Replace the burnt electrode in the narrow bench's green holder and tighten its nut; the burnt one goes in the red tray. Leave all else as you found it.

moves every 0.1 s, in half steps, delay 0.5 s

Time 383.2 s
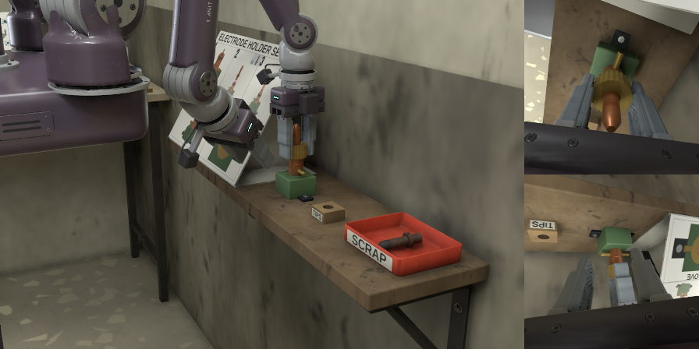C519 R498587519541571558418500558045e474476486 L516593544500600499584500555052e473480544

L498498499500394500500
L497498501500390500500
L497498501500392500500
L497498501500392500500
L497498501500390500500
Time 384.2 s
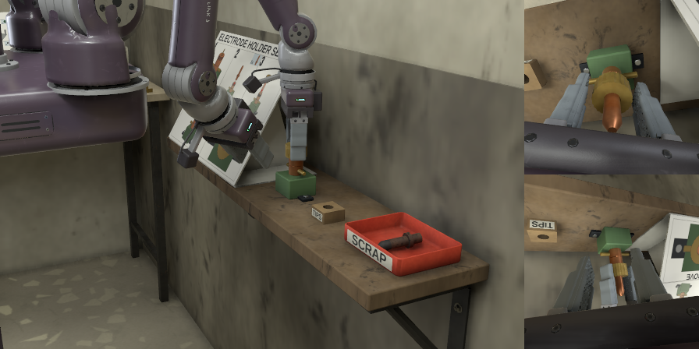C519 R498587519541571558418500558045e474476486 L516592544500600500471500596052e473480544

L497498501500392500500
L498498499500392500500
L498498499501390498500
L497498501501392498500
L497498501498392499500
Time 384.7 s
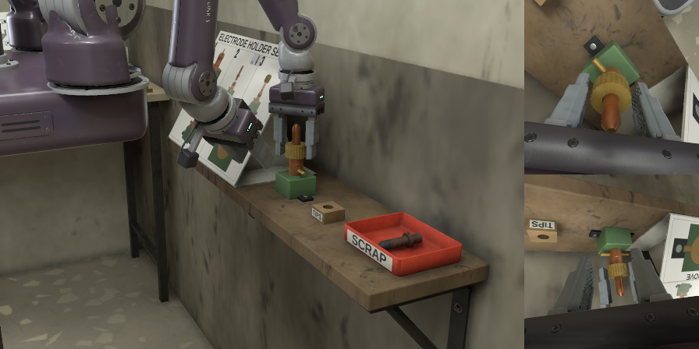C519 R498587519541571558418500558045e474476486 L515593544500600500403500523052e473480544

L497498501498398499500
L498498499500438500500
L498498499500480500500
hold
hold
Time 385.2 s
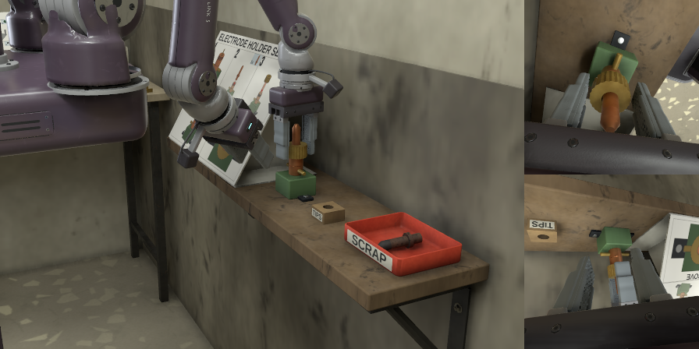C519 R498587519541571558418500558045e474476486 L515593545500600500431500427052e472480544

L497498501501500498460
L497498501500500500460
L498498499500500500460
L498498499500500500490
L498498499500526500490
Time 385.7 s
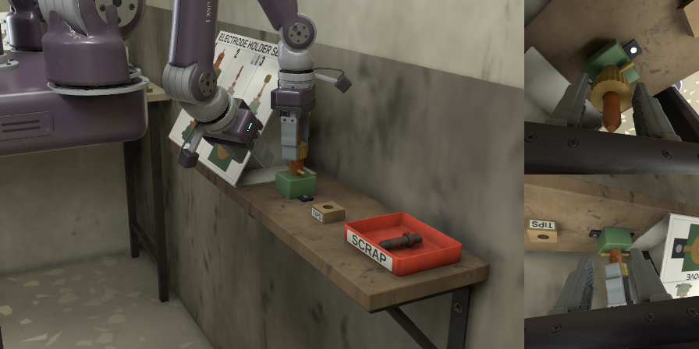C519 R498587519541571558418500558045e474476486 L515593545500600499463499407052e472480544

L498498499500570500490
L498498499500598500500
L498498496500608500500
L498498496500610500500
L498498496500608500500
